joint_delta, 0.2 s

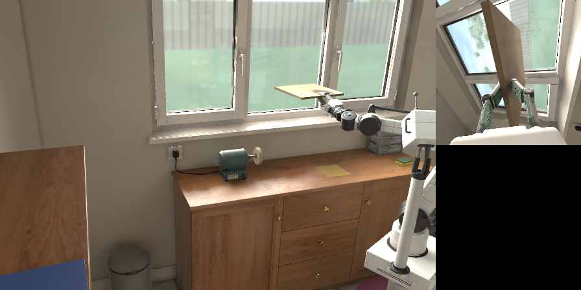R joints -21 -19 88 -115 44 19, 593 51 1305, 90 -32 29, 28 -10 -96, 13. Torso joints 24. Base. Camera -554 1881 1808, 68 -64 -36, -68 -73 1

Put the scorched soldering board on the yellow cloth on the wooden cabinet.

R527451560495489507487 B500500500
